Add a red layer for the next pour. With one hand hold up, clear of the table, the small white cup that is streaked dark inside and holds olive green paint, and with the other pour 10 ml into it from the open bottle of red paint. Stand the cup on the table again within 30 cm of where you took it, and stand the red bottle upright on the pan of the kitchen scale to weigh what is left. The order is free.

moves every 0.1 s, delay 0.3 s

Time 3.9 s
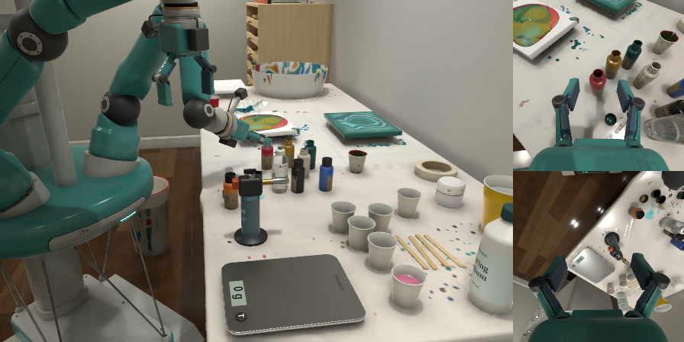C524 R466545430500600500561500579096e401516436 L500594511561550561571500429060e451507516

hold
hold
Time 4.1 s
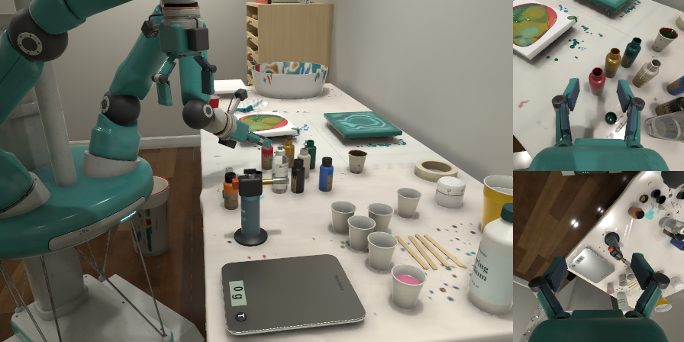C524 R466545430500600500561500579096e401516436 L500594511562550561570500429060e451507516

hold
L500497501
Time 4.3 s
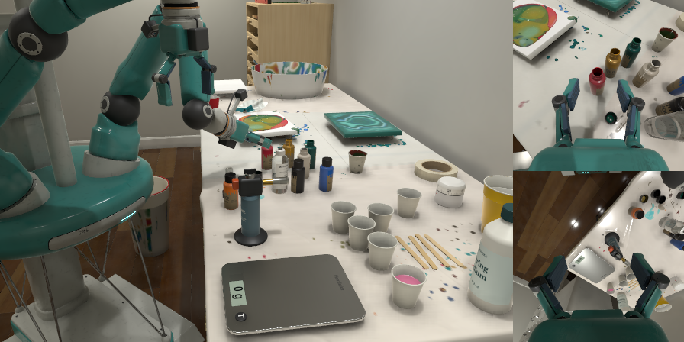C524 R466545430500600500561500579096e401516436 L500594511562550561570500429060e451507516

hold
hold
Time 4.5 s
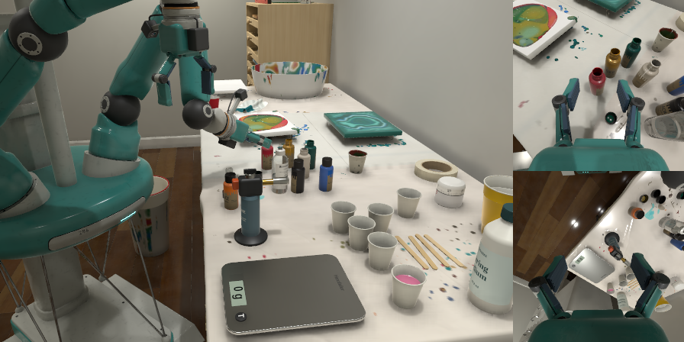C524 R466545430500600500561500579096e401516436 L500594511562550561570500429060e451507516

R500499500500500500468 L500500501
R501501496503502499500 L502503503500501500500
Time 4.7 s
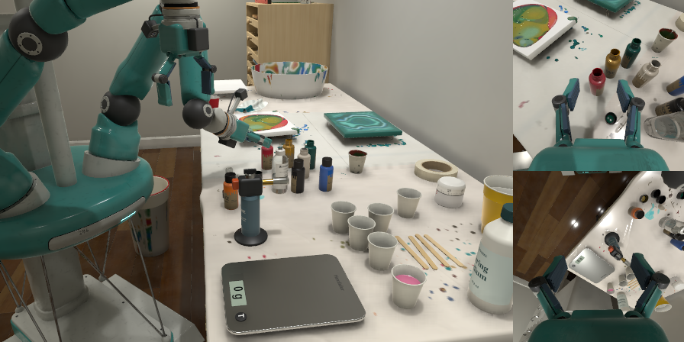C524 R466545430500600500561500579096e401516436 L500594511562550561570500429060e451507516

R502505490506505499500 L504508507500502500500
R505510482510509498500 L508514510500502499500
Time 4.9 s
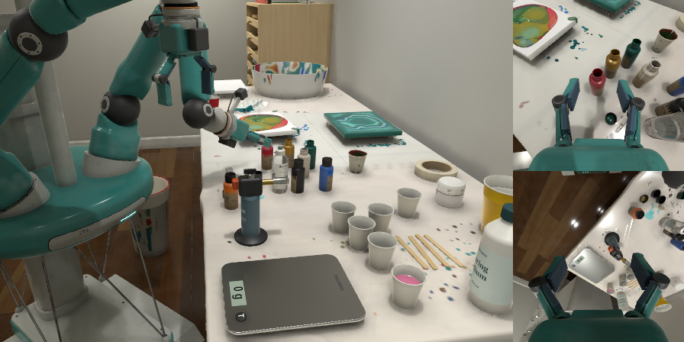C524 R466545430500600500561500579096e401516436 L500594511562550561570500429060e451507516

R509515475515513497500 L512520513500502499500
R511518468519517497500 L513522514500502500500
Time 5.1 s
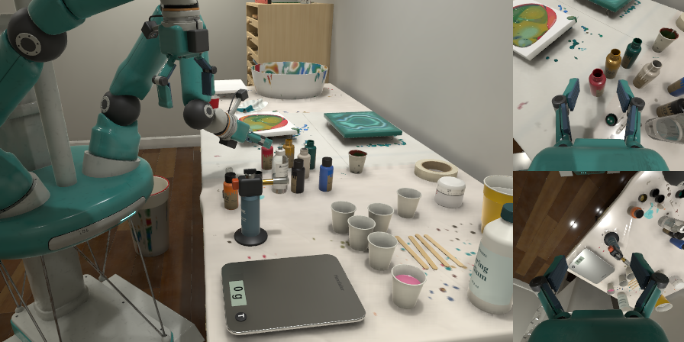C524 R466546429501600503563497578092e401517435 L501595512562550560569500428060e451507517

R512520464521520496500 L511520513500502501500
R512519464522521496500 L509514510
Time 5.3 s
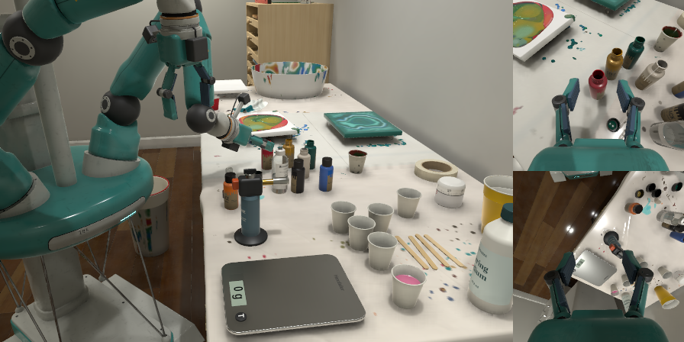C524 R468549424503599511569490572067e401518431 L503599515563550559569500427060e453508517

R511518465522522497500 L506509507
R511518466521522498500 L504505504
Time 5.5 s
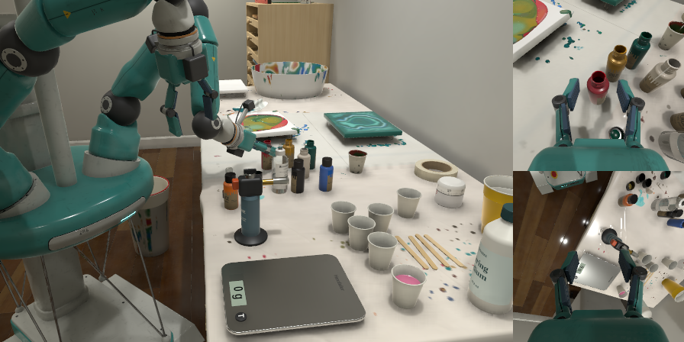C524 R470553417508596525577478559064e401521424 L506604518564550559567500426060e457512517

R511517467520523498500 L502502503500500500472
R511516468519523498500 L500500501
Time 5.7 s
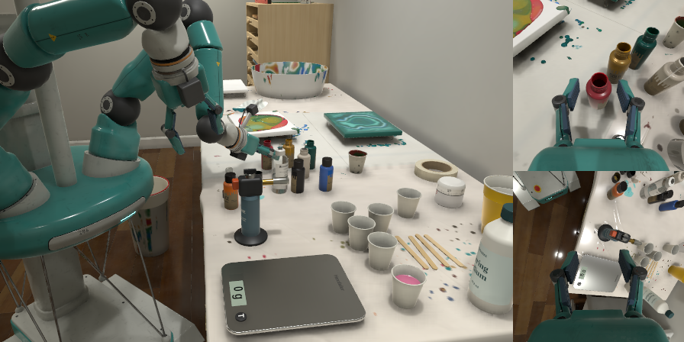C524 R473558409516591539585467542064e401525416 L508607520564550558567501426060e460514518

R511516468519523498500
R511516468519524499500 L500496500
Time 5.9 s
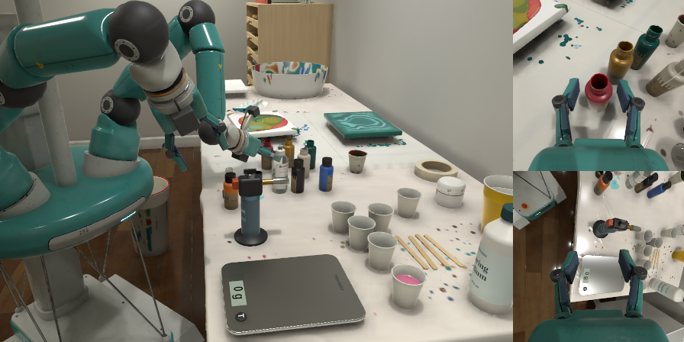C524 R475562402525583549590461521064e401531409 L508608520564550558567501426060e461515518

R511516469520524499500 L500491500
R510515470519524499500 L500481500
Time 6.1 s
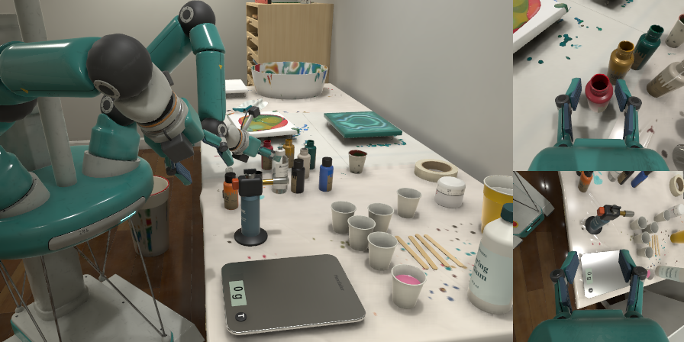C524 R477566395535575556591458500064e399535403 L508609520564550558567501426048e461515519

R510514469519524500500 L500470500500500499500
R509513469519524500500 L500458500
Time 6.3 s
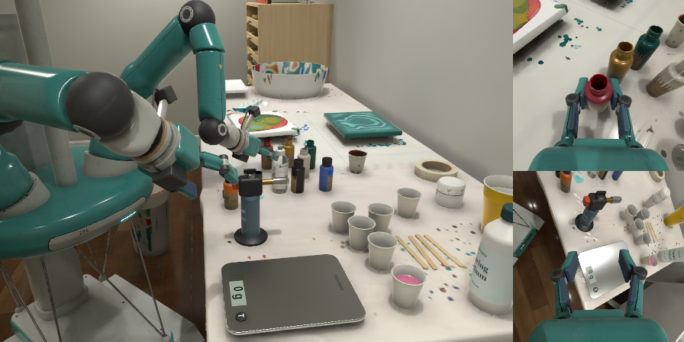C524 R480570388546567559588459477064e397538398 L509608520564550558567501426033e461515519

R510514470519524500500 L500449501
R510514470518524501500 L500443501
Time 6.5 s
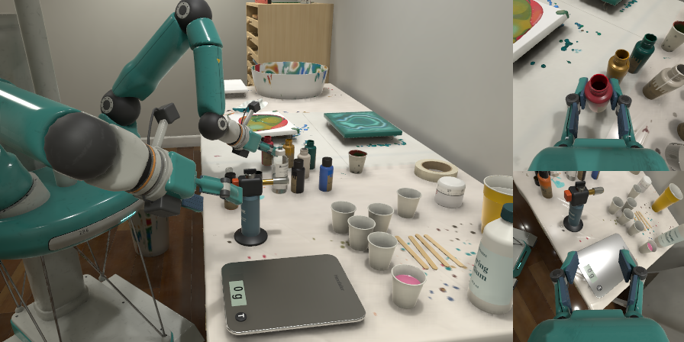C524 R482573381557558559582464456064e394541394 L509603520564550558567501426033e459513520

R509514471518524501500 L500442500
R508513474516522500500 L500445496500501500500
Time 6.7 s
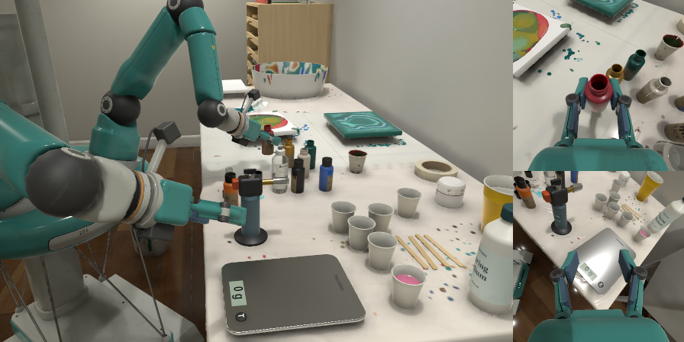C524 R484577374567549556573472437064e392543390 L509594520565550558567500426033e454508523

R506510477514519500500 L500451490500502500500
R504507484510513501500 L501463479500505500500
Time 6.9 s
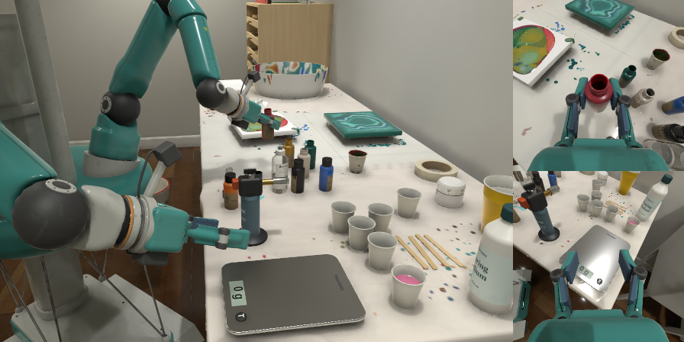C524 R486580368576543549560482422064e390545388 L509581520565550558567500426033e446502528

R502505490506508501500 L503475466500508500500
R501502496503504500500 L504487454500511500500
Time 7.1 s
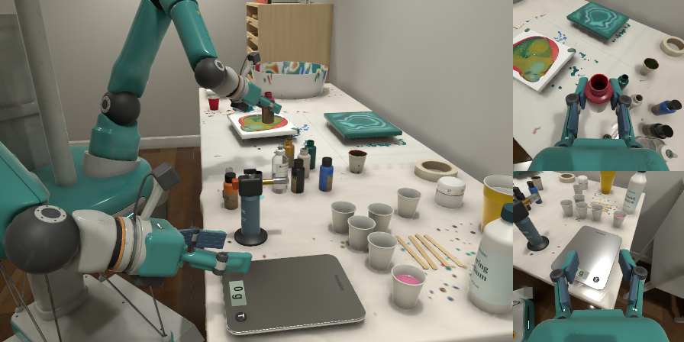C524 R488583362583537542547492412064e388546386 L509570519565550557566500425033e439499533

R500499499 L505495446501513499500
L505498442500514499500
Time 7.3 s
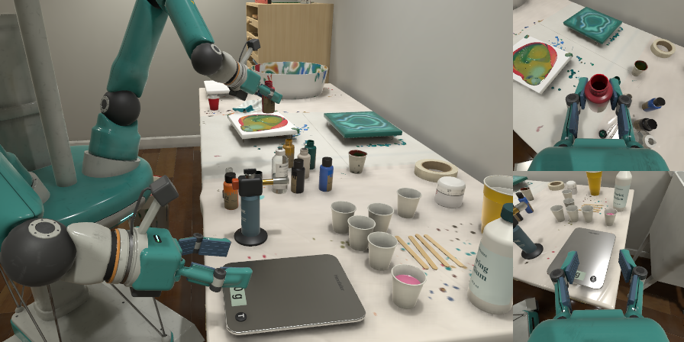C524 R488585359586535537540499408064e387547385 L509563513567550554562500422033e436497534

L505499441500514500500
L504499441500514500500
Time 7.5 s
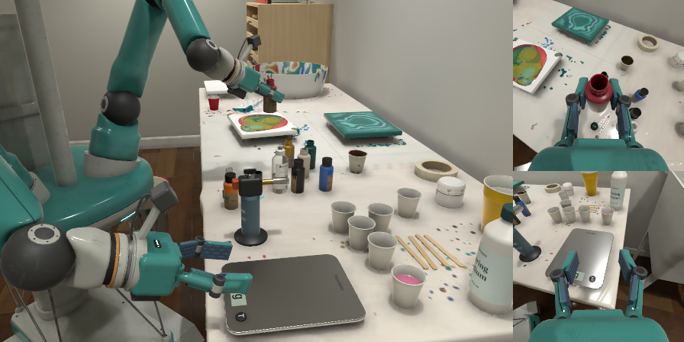C524 R488585358587534536538501407064e387547385 L510561503572550548556500417033e436497531

L504499441500514500500
L504499441499515500500
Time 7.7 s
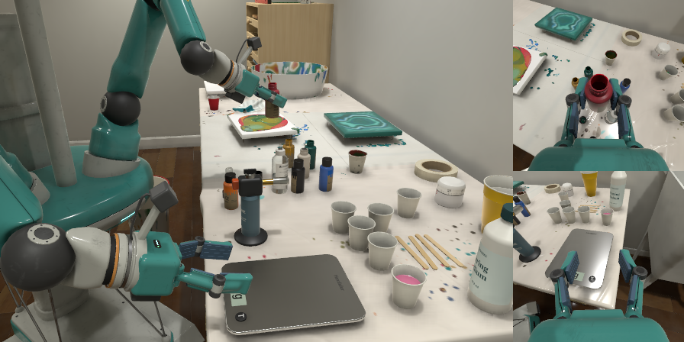C524 R488585358587534535538500407064e387547385 L511561490577550541547500412033e438498525

L505499441499515500500
L505499441499515500500
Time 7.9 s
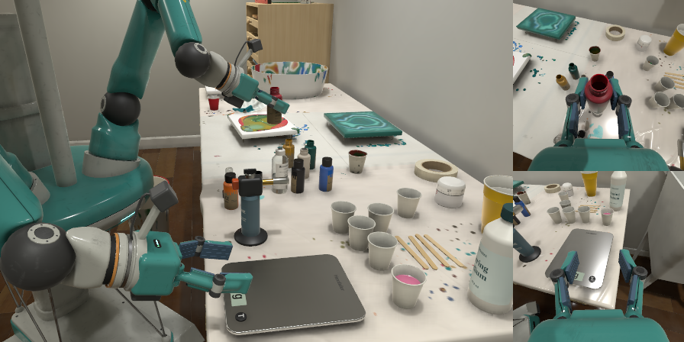C524 R488585358587534535538500407064e387547385 L512561477580550533538501407033e439499519

L504499440500515500500
L504499441500514499500
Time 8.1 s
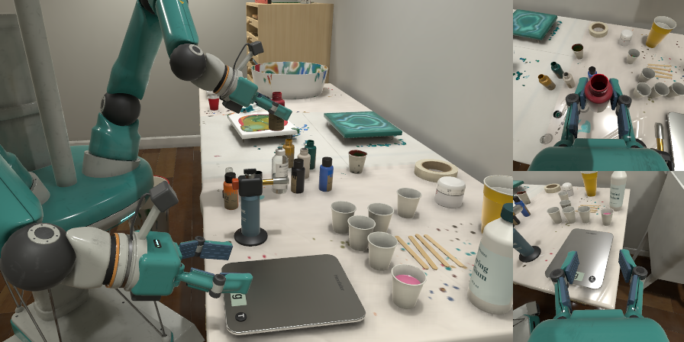C524 R488585358587534535538500407064e387547385 L512561467582550526530501405033e440501512

L504499441499514499500
L504499441499515500500
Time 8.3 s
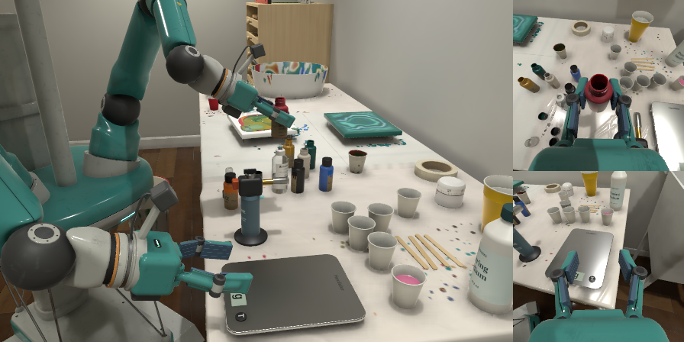C524 R488585358587534535538500407064e387547385 L513561451585551515517500401033e441503506

L504499440500515500500
L504499441500515500500
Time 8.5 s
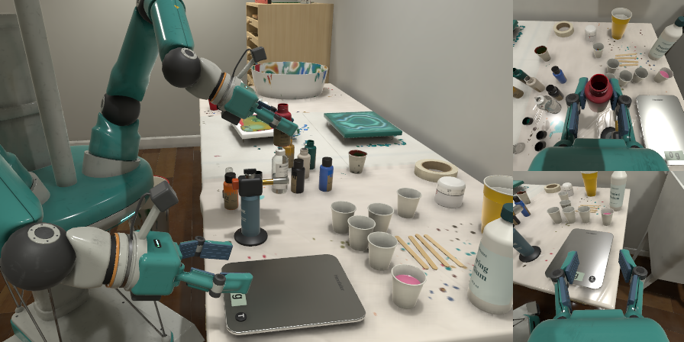C524 R488585358587534535538500407064e387547385 L514561438586550507507501400033e441505499

L505499441499515500500
L505499441499515500500
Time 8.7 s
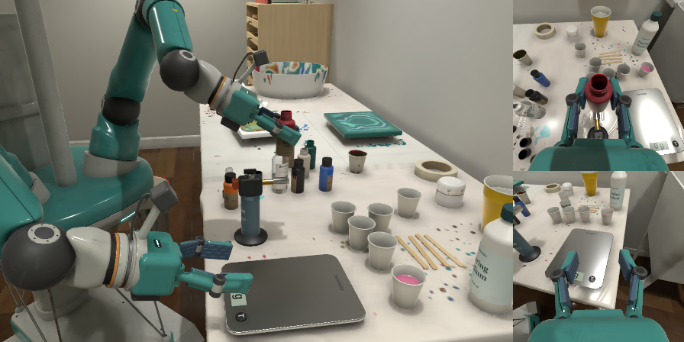C524 R488585358587534535538500407064e387547385 L514561425586551497496501400033e442509493

L504500442499514499500
L503504449499513499500
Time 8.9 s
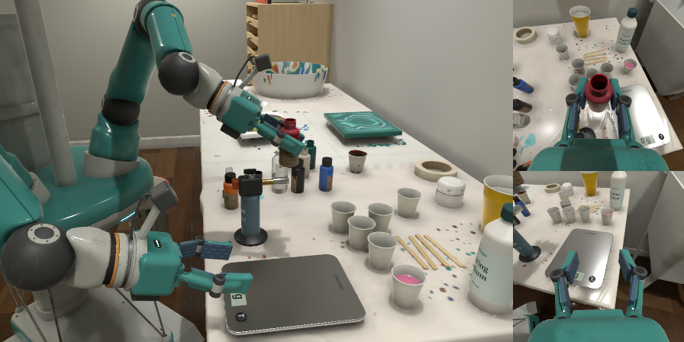C524 R488585358587534535538500407064e387547385 L515561412585551488486501401033e442513486

L503510457499511499500
L503521470499508499500
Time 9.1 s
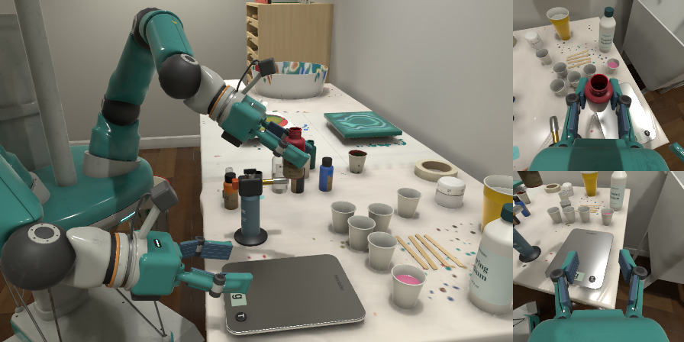C524 R488585358587534535538500407064e387547385 L516561399584551479476501403033e442518480

L503534481500505499500
L502546492
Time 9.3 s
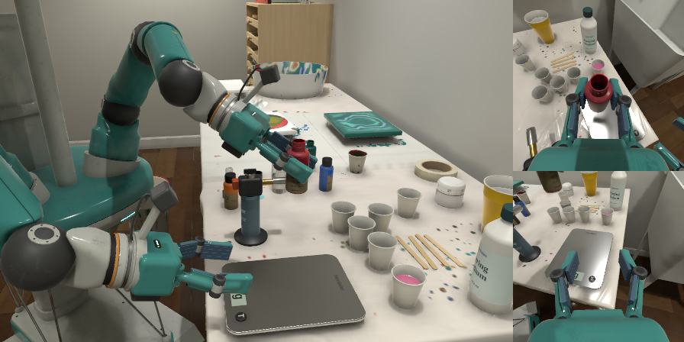C524 R488585358587534535538500407064e387547385 L516563389582551472467500406033e442525473

L501553498499501500500
L499550501
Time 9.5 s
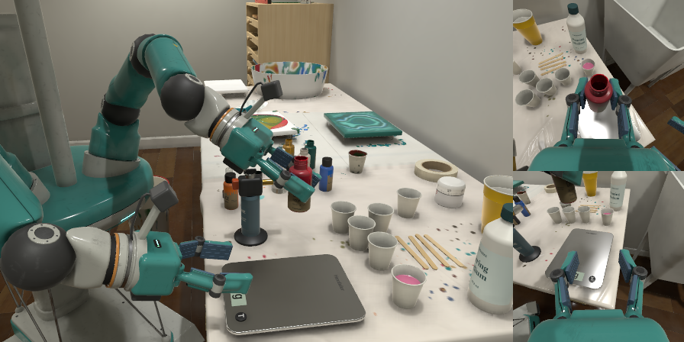C524 R488585358587534536538500407064e387547385 L516569383580550468463501407033e443531468

L499543501
L499530501
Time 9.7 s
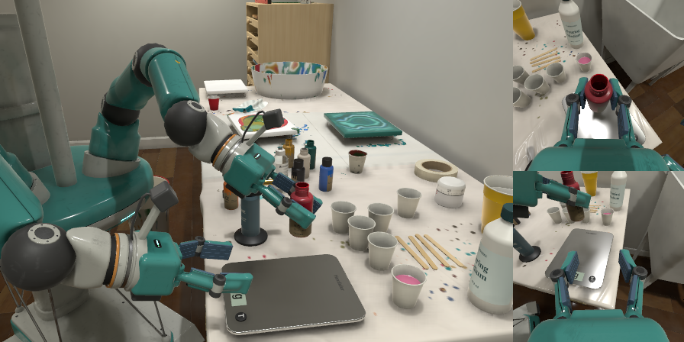C524 R488585358587534536538500407064e387547385 L517580381580550467462501408033e444535466

L499518501
L499507501
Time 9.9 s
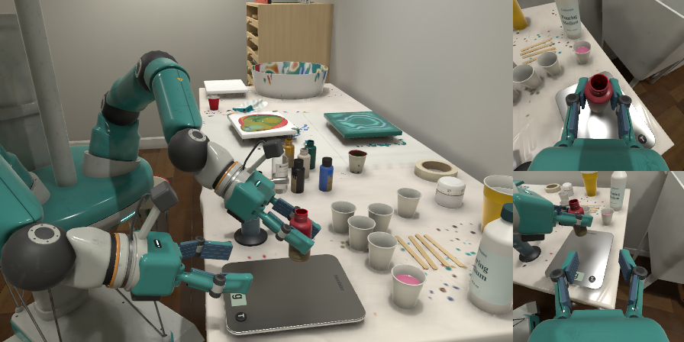C524 R488585358587534536538500407064e387547385 L517591381580550467461500408033e445539465

hold
hold
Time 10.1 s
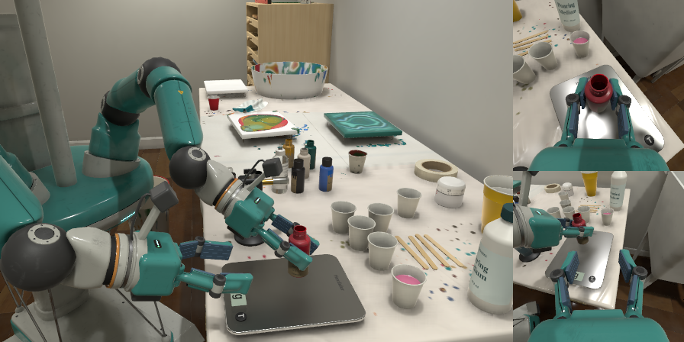C524 R488585358587534536538500407064e387547385 L517597381580550467461500408033e446542464

hold
hold
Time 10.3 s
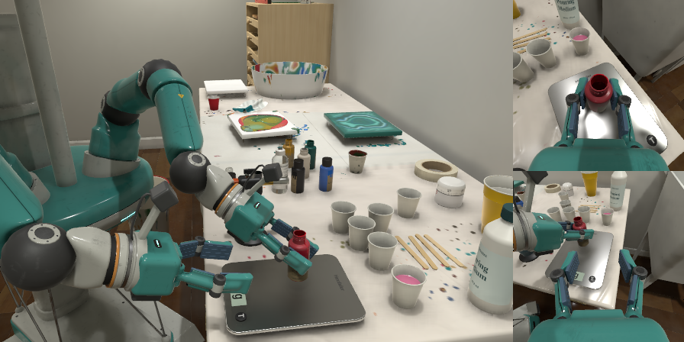C524 R488585358587534536538500407064e387547385 L517598381580550466461500408033e447543464

hold
R499496501
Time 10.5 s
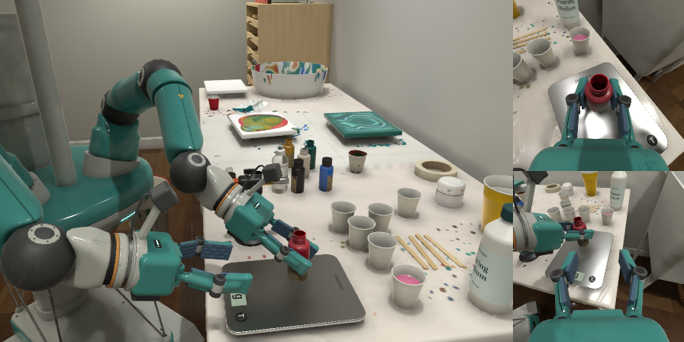C524 R488585358587534536538500407064e387547385 L517598381580550467461500408033e447543464

L499497501
hold
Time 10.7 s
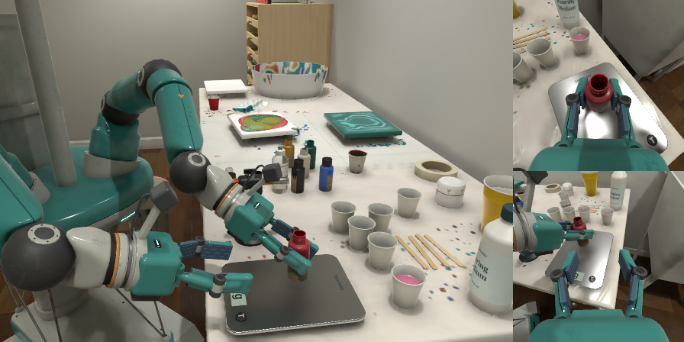C524 R488585358587534536538500407064e387547385 L517598381580550467461500408033e447543464

hold
hold
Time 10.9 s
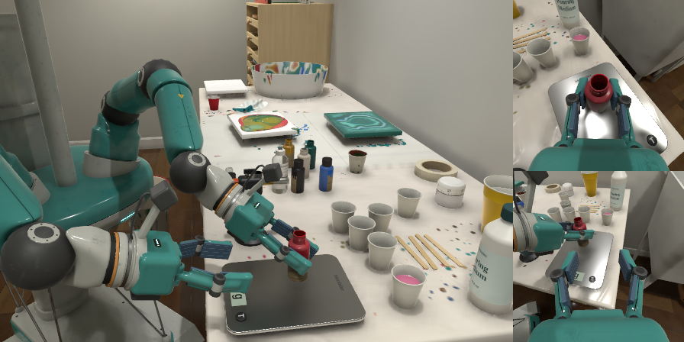C524 R488585358587534536538500407064e387547385 L517598381580550467461500408033e447543464

L500501500
L500503500
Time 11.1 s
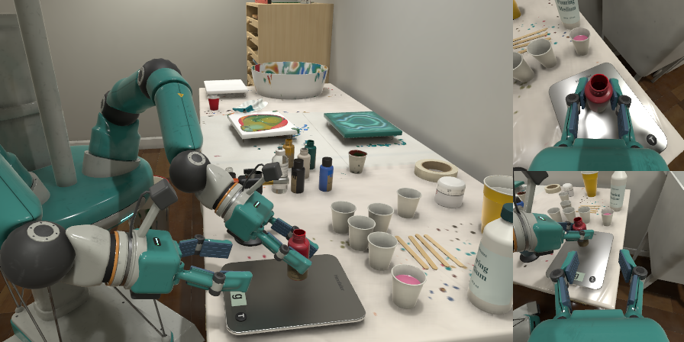C524 R488585358587534536538500407064e386546385 L516598382580550467461500408033e447543464

L499506501
L499508501
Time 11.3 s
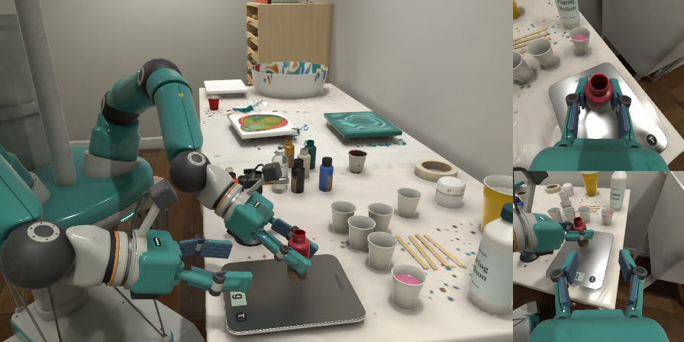C524 R488585358587534536538500407064e386546385 L516598381580550467461500408033e447543464

L499509500
L500508500
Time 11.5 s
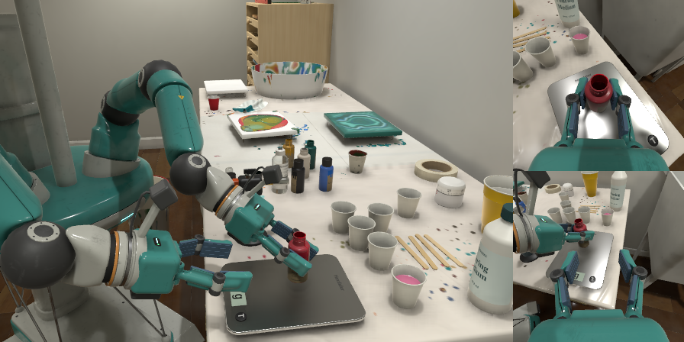C524 R488585358587534536538500407064e386546385 L517599381580550467461500408033e447544464

L500505501
L499502501500501500527
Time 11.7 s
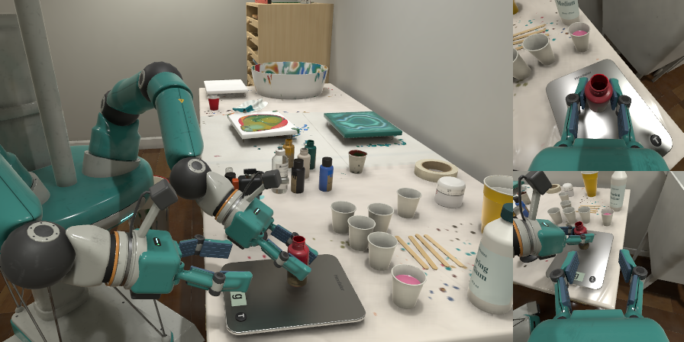C524 R488585358587534536538500407064e386546385 L516602382580550467461500408033e447544464

hold
hold
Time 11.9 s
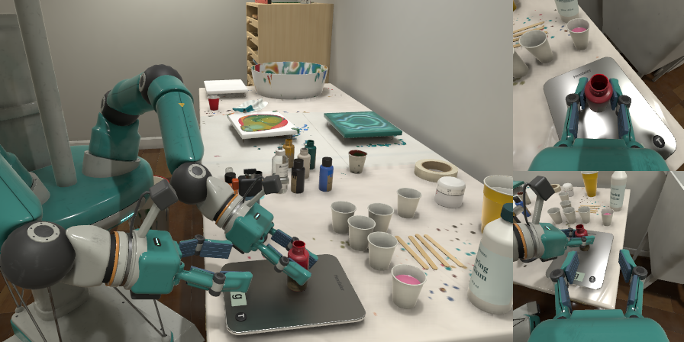C524 R488585358587534536538500407064e386546385 L517604381580550467461500408033e447546463

L500500500
hold
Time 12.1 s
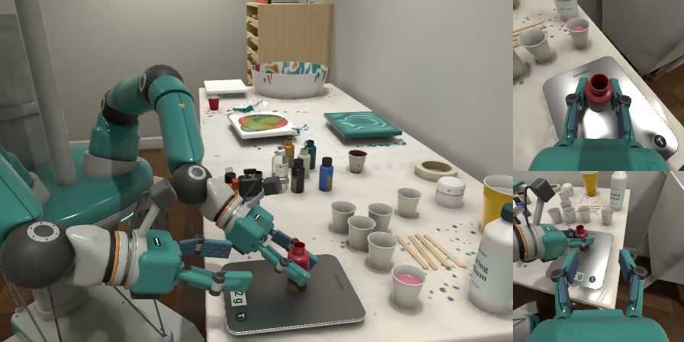C524 R488585358587534536538500407064e386546385 L516604382580550466461500408033e447546463

hold
L499497501
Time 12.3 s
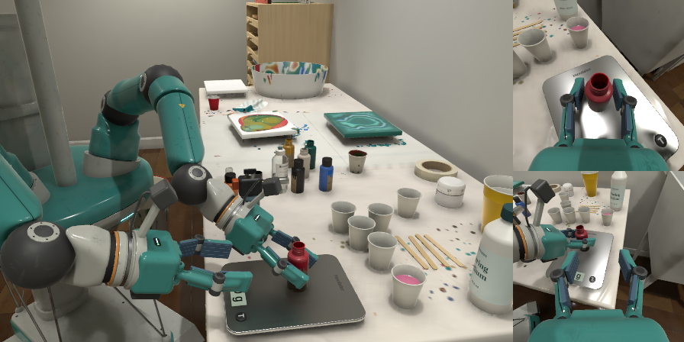C524 R488585358587534536538500407064e386546385 L516604382580550466461500408051e447546463

L498495501
L495493502
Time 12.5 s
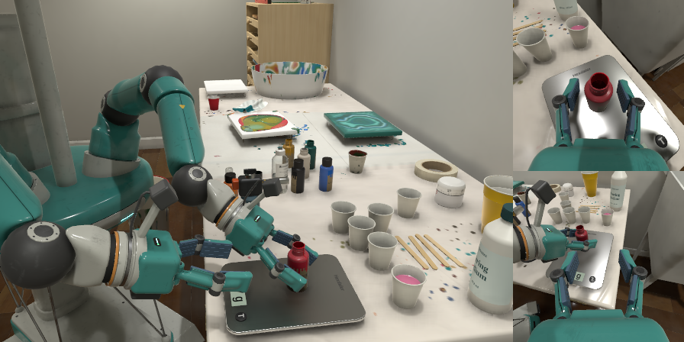C524 R488585358587534536538500407064e386546385 L516605381580550466461500408060e447546463

L489486504
L484478506
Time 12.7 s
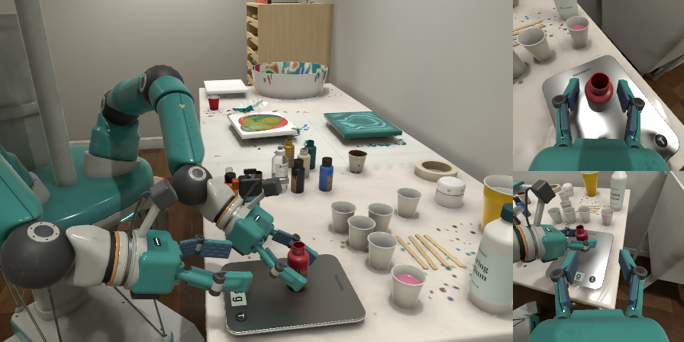C524 R488585358587534536538500407064e386546385 L516604382580550466461500408060e447546463

L481466508
L482459510500499500511
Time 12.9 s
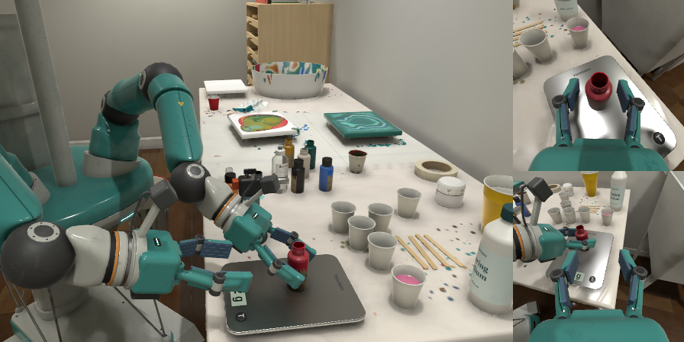C524 R488585358587534536538500407064e386546385 L515603382580550466461500408060e447545464

L488454513500498500500
L496454518501497501500
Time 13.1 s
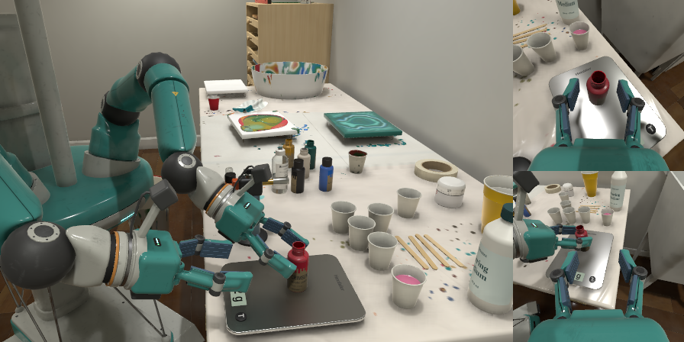C524 R488585358587534536538500407064e387546385 L511598383580550466460500408060e446540465

L506458527500495502500
L514463536500494502500
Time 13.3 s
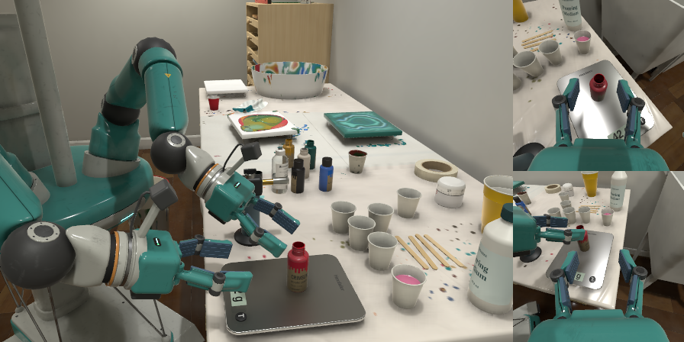C524 R488585358587534536538500407064e387546385 L508588386580550466461500408061e444532468

L519468544500492502500
L521471548500491502500
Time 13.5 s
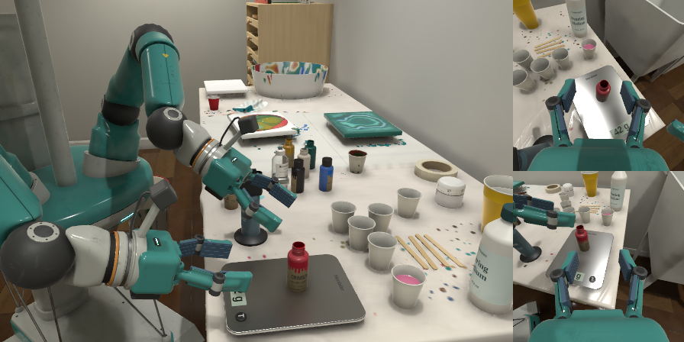C524 R488585358587534536538500407064e387546385 L508579390580550468463500407071e442526472

L521474549500491502500
L522477550500490502500
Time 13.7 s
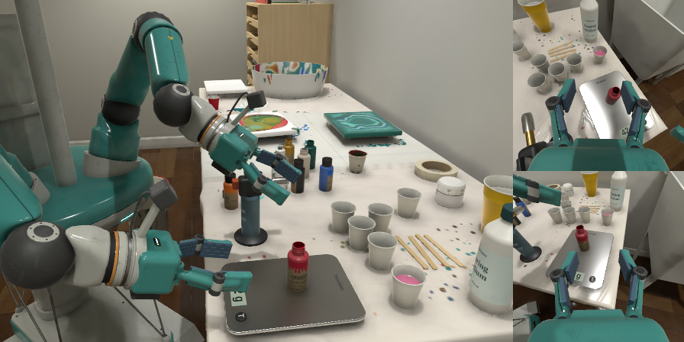C524 R488585358587534536538500407064e387546385 L512572398581552472468499405071e443520478

L523480551500490502500
L523483552500490502500
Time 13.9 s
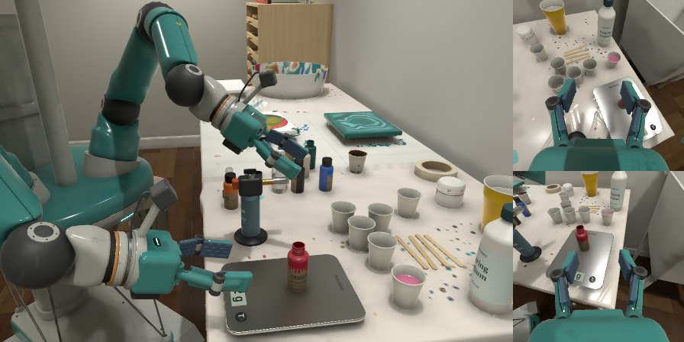C524 R488585358587534536538500407064e387546385 L516566409582553478474499403071e444515485

L523487554500490502500
L523491554501490502500
